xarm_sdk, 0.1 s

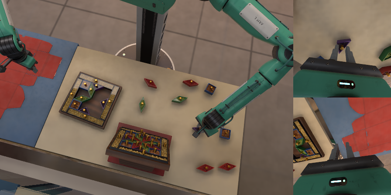R 532 -405 153, 0 0 -100, -8 -100 0, 24. L 480 487 45, 0 0 -100, -64 -77 -1, 24. Base. Camera 806 247 1139, -33 -7 -94, -35 93 5
right.set_servo_cartesian([531.5, -405.4, 152.9, -179.8, -0.1, -4.5])
right.set_gripper_position(184)
left.set_servo_cartesian([480.2, 487.1, 44.9, -179.7, 0.0, -39.9])
left.set_gripper_position(183)
base.move(0.0, 0.0, 0.0)

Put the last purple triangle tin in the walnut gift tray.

right.set_servo_cartesian([531.4, -405.3, 153.0, -179.8, -0.1, -4.5])
left.set_servo_cartesian([479.7, 487.0, 45.4, -179.7, 0.0, -39.9])
left.set_gripper_position(0)
